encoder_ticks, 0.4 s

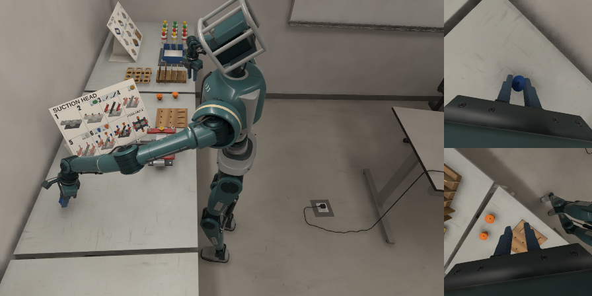R joints 78 94 -84 123 -93 84 -39, 322 -410 1044, 1 0 -100, -93 37 -1, 25. L joints 79 37 -113 47 -101 51 -110, 631 443 900, 29 30 -91, 72 -69 0, 23. Torso joints 504. Base. Camera -84 974 1970, 9 -69 -72, -97 -21 7
2941,3115,1087,3449,992,3004,1605,25,2949,2470,761,2587,893,2625,791,23,504,0,0,2048

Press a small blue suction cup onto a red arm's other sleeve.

2943,3115,1089,3449,994,3008,1605,25,3069,2510,712,2884,806,2741,1029,15,502,0,0,2048
